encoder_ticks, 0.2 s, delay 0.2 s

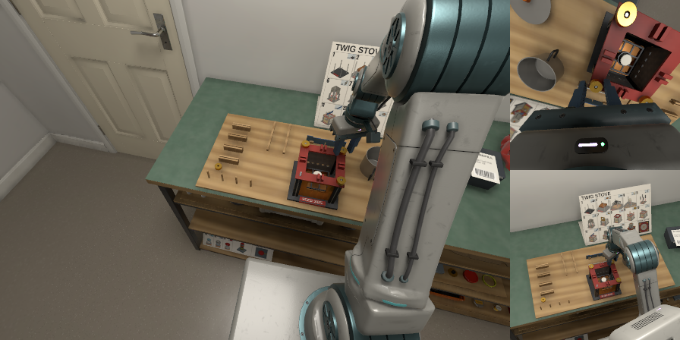R joints -14 24 -16 113 9 44 149, 516 0 143, 1 0 -100, -39 92 -1, 33. Torso joints 528. Camera -5 164 710, 57 11 -81, 19 -98 0
1894,2321,1861,3333,2154,2547,3744,33,528

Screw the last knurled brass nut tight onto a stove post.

1878,2290,1870,3322,2132,2588,3717,40,528
